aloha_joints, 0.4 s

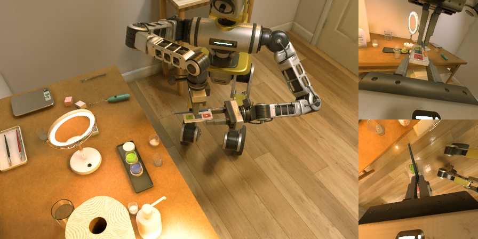R joints 114 19 -97 83 -68 94 -47, 459 -51 910, 0 0 -100, -94 -34 0, 7. L joints 34 39 -42 116 98 -26 139, 447 -4 867, 34 -94 0, -94 -34 0, 41. Torso joints 220. Base. Camera 1212 58 1706, -65 -15 -75, -22 98 0
[0.589, 0.686, -0.741, 2.026, 1.709, -0.455, 2.430, 0.37, 1.991, 0.328, -1.686, 1.441, -1.180, 1.643, -0.812, 0.07, 0.220, 0.000, 0.000, 0.000]

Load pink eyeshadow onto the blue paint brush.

[0.589, 0.686, -0.740, 2.026, 1.709, -0.455, 2.429, 0.28, 2.011, 0.319, -1.670, 1.412, -1.165, 1.675, -0.824, 0.00, 0.220, 0.000, 0.000, 0.000]
